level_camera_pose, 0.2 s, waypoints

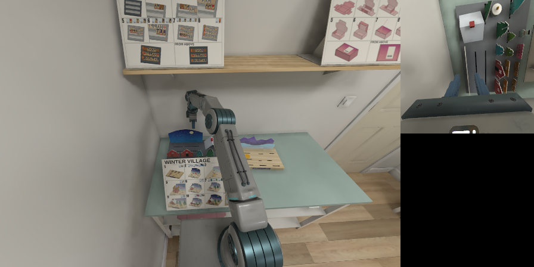R -47 604 736, 0 100 4, 3 4 -100, 34. Base. Head -3 43. Camera 810, 0 68 73, 100 0 0
R488651434500600504503504400034 B500500500 E500500

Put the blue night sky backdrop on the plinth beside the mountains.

R475652435499600505503505400034
